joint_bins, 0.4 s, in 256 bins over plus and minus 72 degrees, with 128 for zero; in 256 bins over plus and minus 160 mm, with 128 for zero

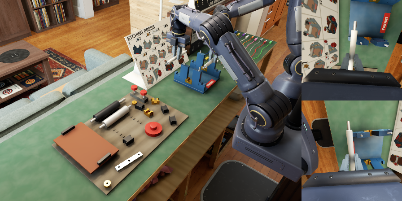R joints -24 27 7 98 -22 67 -49, 417 -58 179, 0 1 -100, 100 1 0, 15. L joints -15 51 15 59 -30 82 -57, 575 38 178, 0 0 -100, -100 -1 0, 15. Torso joints 530. Base. Camera -15 956 773, 49 -60 -64, -77 -64 1

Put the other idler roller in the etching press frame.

128 128 128 128 128 128 128 0 128 128 128 128 128 128 128 1 128 128 63 128
